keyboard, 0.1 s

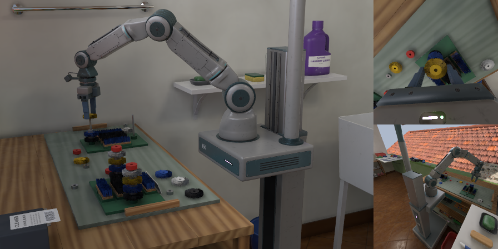R -399 435 1789, 0 100 2, 21 -1 98, 57. Base. Camera 1465, 0 26 97, 100 2 0

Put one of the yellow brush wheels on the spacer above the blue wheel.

> f3 x10
